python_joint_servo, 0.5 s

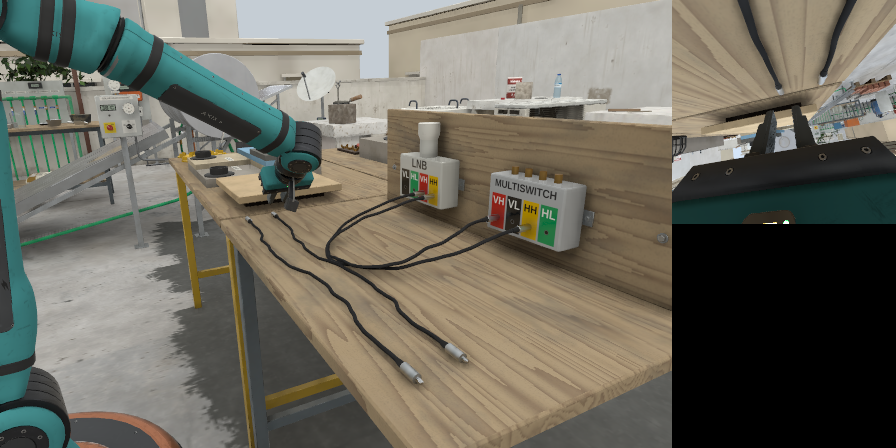R joints -33 0 119 60 63 -108, 457 468 62, -29 74 -61, -93 -36 0, 23. Camera 525 -599 317, 6 95 -30, 100 -8 -3
arm.servo_j([-0.584, 0.008, 2.082, 1.042, 1.103, -1.886])
arm.gripper.move(0.023)

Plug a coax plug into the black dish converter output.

arm.servo_j([-0.598, 0.036, 2.106, 1.070, 1.067, -1.930])
